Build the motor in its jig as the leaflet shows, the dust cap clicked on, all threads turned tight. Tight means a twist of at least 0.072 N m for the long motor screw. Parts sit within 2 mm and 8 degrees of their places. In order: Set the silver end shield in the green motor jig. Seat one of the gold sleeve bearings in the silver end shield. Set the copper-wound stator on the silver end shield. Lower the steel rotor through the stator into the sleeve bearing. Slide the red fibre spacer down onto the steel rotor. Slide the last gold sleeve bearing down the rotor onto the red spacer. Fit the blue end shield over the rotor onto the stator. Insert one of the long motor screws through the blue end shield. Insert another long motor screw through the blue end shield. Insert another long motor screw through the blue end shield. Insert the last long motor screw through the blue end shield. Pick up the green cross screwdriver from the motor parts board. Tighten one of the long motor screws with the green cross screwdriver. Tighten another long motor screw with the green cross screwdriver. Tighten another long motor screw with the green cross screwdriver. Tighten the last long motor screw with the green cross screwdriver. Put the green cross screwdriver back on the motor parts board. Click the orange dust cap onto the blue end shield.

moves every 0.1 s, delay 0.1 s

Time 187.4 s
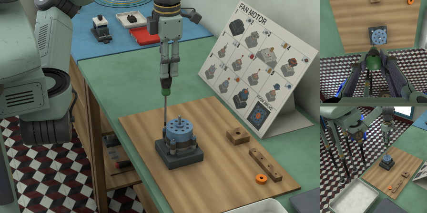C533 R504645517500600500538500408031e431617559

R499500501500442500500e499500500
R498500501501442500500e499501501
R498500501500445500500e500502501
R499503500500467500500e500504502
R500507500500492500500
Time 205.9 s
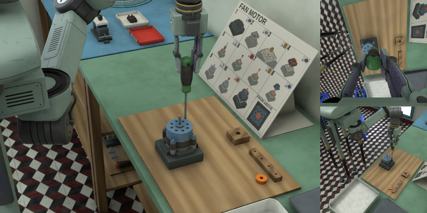C533 R518646523500600500599500510031e444621560

R501502500500559500500e502502501
R501502499500559500500e502501500
R501502499500560501500e500498499
R501502499500559501500e501500500
R501502499500559501500e502501500
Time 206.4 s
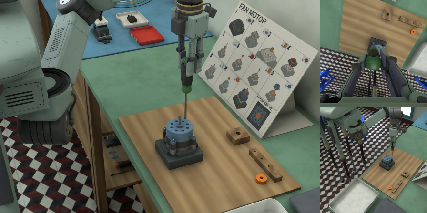C533 R518646522501600500556500417031e445622561

R500502499500560501500e503503501
R500502499500558501500e501500500
R499502499500560501500e499498499
R499502499500559501500e501501500
R499502499500559501500e501502501
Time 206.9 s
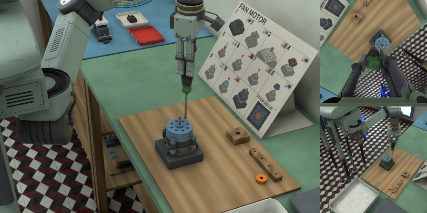C533 R518646521501600500451500413031e445622560

R499502499500558501500e500499500
R498502500500558500500e497497499
R498502500500560500500e498499500
R498502500501560500500e499500500
R499502500501559501500e502503501
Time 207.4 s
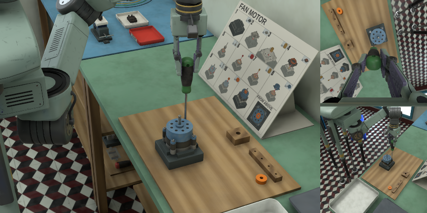C533 R518646521501600499400501504031e445622561

R499502501501559501500e501503501
R499502501500558500500e498499500
R499502502500558500500e495496499
R499502501501558500500e499501501
R499502501501559500500e503506502
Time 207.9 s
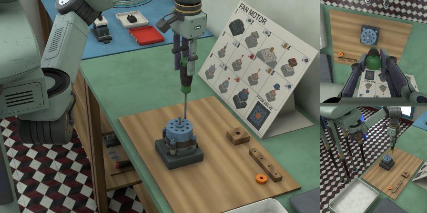C533 R517646522500600499457501590031e444622561

R500502502500556500500e510513504
R500502502500534500500
R500502501500513500500
hold
hold
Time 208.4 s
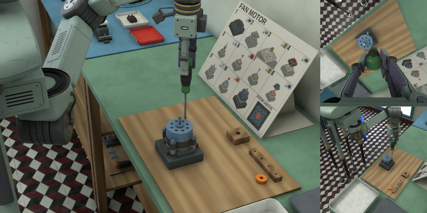C533 R517646522500600500520500598031e447627562

R500498499500494500500
R500494499500485500500
R500494499500468500500
R501497499500452500500e483471488
R501499499500443500500
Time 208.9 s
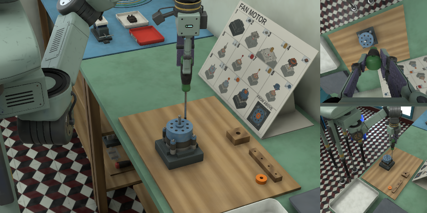C533 R517645522500600500485500599031e445623561

R500499499500441500500e488480490
R500500499500442500500e495491495
R502500499500441500500e499495497
R502500499500441500500e501497498
R501500500500442500500e501500500
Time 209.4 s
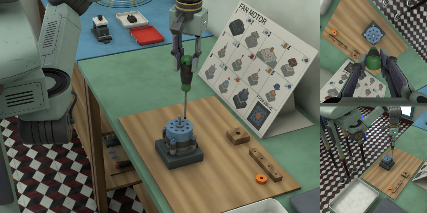C533 R517644521500600500405500532031e439613556

R501500500500443500500e502501501
R502499500500442500500e503502501
R502499501500442500500e503503501
R501500502500442500500e502503501
R500500501500442500500e500501501
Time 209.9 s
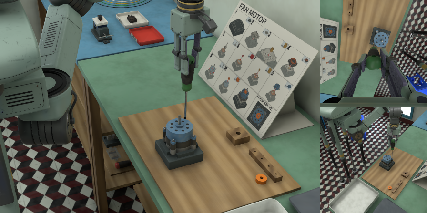C533 R518644521500600500427500432031e440613556

R500500501500441500500e498497499
R500500501500442500500e498497498
R500500502500442500500e499500500
R500500502500441500500e501502501
R499500501500442500500e501503502
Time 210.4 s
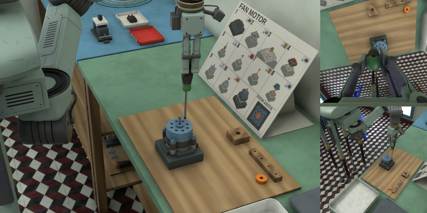C533 R518645522500600500527500404031e440613556

R499500501500442500500e498498499
R499499501500441500500e497496498
R498499500500441501500e498499499
R498500500500445500500e501504502
R499504500500466500500e502507504
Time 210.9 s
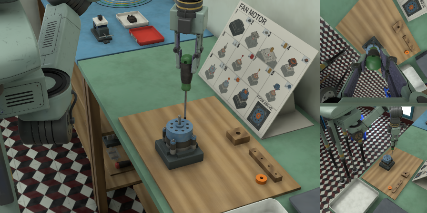C533 R518644523500600500598500479031e439613556

R500507500500492500500e503508505
R501506500500523500500e508514507
R501503500500547500500e513519509
R502502500500558501500
R502502499500559501500e511514506
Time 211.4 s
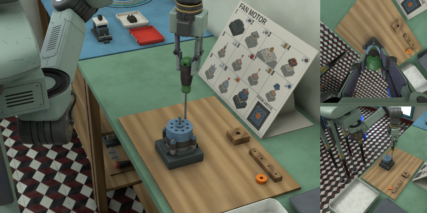C533 R518646522500600500589500455031e442619559

R501502499499561501500e503505502
R500502499499561500500e499500500
R500502499499560500500e499500500
R500502499500560501500e502502501
R500502499500560501500e502502501
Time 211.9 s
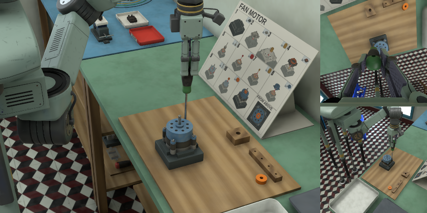C533 R518646522501600500499500400031e445622561

R499502499500561501500e499498499
R499502499500561501500e499501500
R498502499500559501500e501502501
R499502500500560501500e500500500
R498502500500560501500e498500500
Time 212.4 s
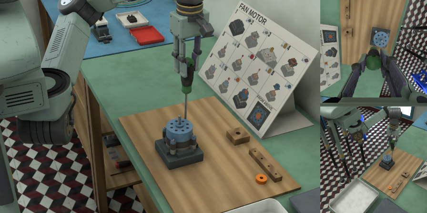C533 R518646521501600500410501457031e446623561

R498502500500560501500e499500500
R498502501500561500500e498499500
R498502501500560500500e498499500
R498502501500561500500e501503501
R499502501501560500500e501503501
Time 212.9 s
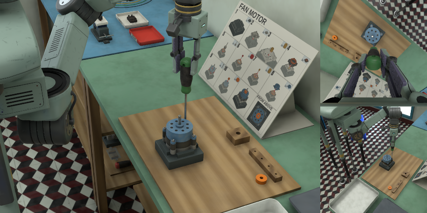C533 R517646521501600500422501562031e445623561

R499502502500561500500e499500500
R500502502500560500500e505508503
R500502502500556500500e504507503
R500502501500535500500e500500500
R500502500500513500500
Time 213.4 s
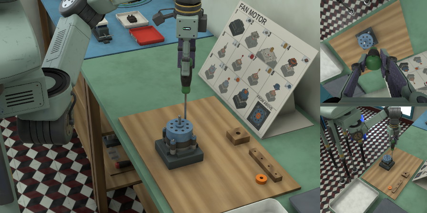C533 R517646522500600500515500599031e446625562

R500502500
hold
R500501500
R500498500500495500500
R500494500500486500500
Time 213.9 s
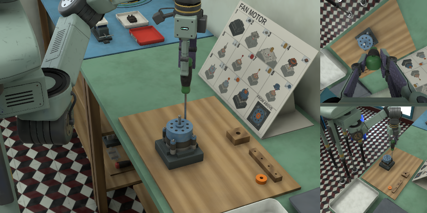C533 R517646522500600500519500598031e446625562

R500494499500467500500
R500497498500451500500e482471487
R500499499500444500500e484474487
R501499499500441500500e492486493
R502500499500443500500e499497498
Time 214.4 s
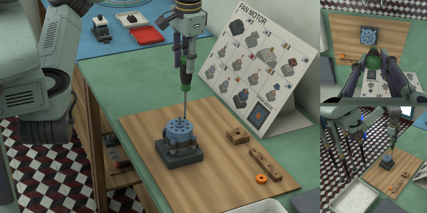C533 R517645521500600500444500583031e440614557

R502500500500443500500e501500500
R501500500500442500500e502502501
R501500500500443500500e500499500
R501500500500442500500e500498499
R501500500500442500500e500499499
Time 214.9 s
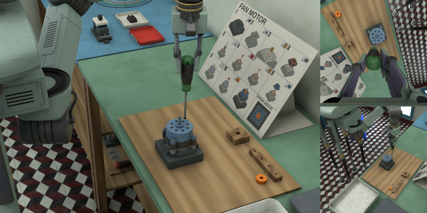C533 R518645521500600500400500490031e440613556

R501500501500441500500e501501500
R501500501500441500500e501501500
R501499501500443500500e502501501
R501499501500442500500e502502501
R500500501500442500500e499499499
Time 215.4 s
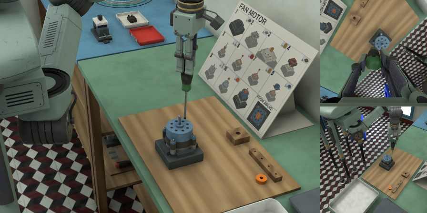C533 R518644522500600500463500407031e440613556

R500500502500442500500e498498499
R499500502500441500500e499499500
R499500501500442500500e500501500
R499500501500442500500e500501500
R499499501500442501500e499499500
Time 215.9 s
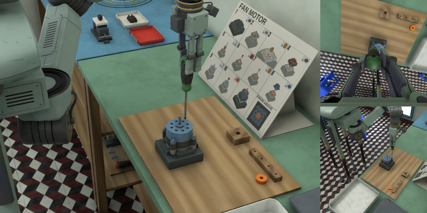C533 R518645522500600500565500424031e439613556

R499499501500441501500e499499500
R499501500500446500500e497498499
R499504500500467500500
R499507500500492500500
R500505500500522500500
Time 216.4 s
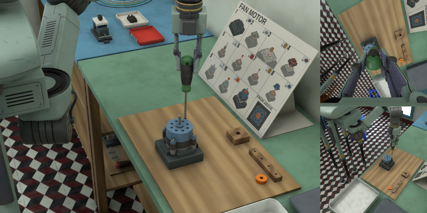C533 R518646523500600500600500498031e438612556

R501502500500547500500
R502502499500557501500e518524511
R502502499500561501500e514517507
R501502499499560500500e509513505
R500502499499561500500e504507503
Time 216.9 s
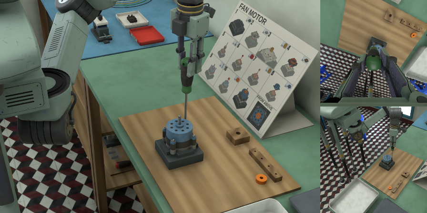C533 R518646522500600501562500421031e444621560

R500502499499562501500e501501500
R500502499500561501500e501501500
R500502499500561501500e501501500
R499502499500560501500e500500500
R499502499500559501500e501501501
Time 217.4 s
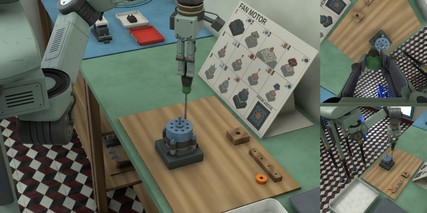C533 R518646521500600500456500410031e445622561

R499502499500560501500e500501501
R499502499500561501500e499499500
R498502500500560501500e497498499
R498502500500561500500e500503501
R498502500500561500500e501504502
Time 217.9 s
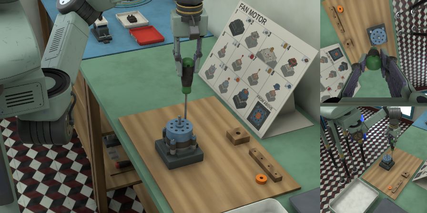C533 R518646521501600500400501499031e445622560

R499502501500562501500e500501501
R499502501500560501500e500500500
R499502501500561500500e499502501
R499502501500560500500e501505502
R499502502500561500500e501504502
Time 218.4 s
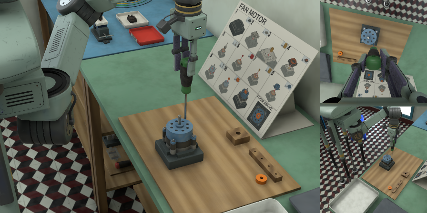C533 R517646521500600500456500590031e445623561

R500502502500556500500e506509503
R500502501500536500500
R500502500500514500500
hold
hold
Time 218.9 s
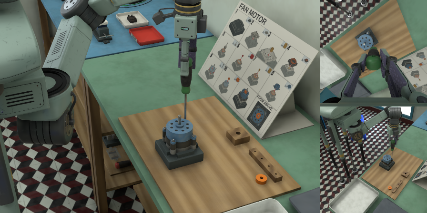C533 R517646522500600500519500598031e447626562

R500498500500495501500
R500494500500486501500
R500494499500468500500
R500497498500452500500e482472489
R500499499500444500500
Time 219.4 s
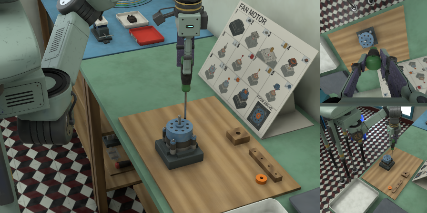C533 R517645522500600500485500599031e445622561

R501499499500441500500e487480490
R501500499500442500500e497494496
R502500499500441500500e501500500
R502500500500443500500e499497498
R501500500500442500500e499496498
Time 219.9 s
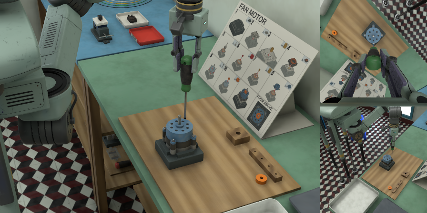C533 R517645521500600500405500533031e440614557

R501500500500442500500e501500500
R502499500500441500500e503502501
R502500501500441500500e503502501
R501500501501442500500e502502501
R500500501501441500500e501502501
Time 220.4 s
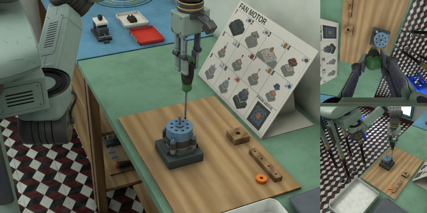C533 R518645521500600500427500432031e440613556

R500500501500441500500e498497498
R500500502500442500500e497497498
R500499502500441500500e499500500
R500499501500442500500e501503502
R499500501500442500500e501503502
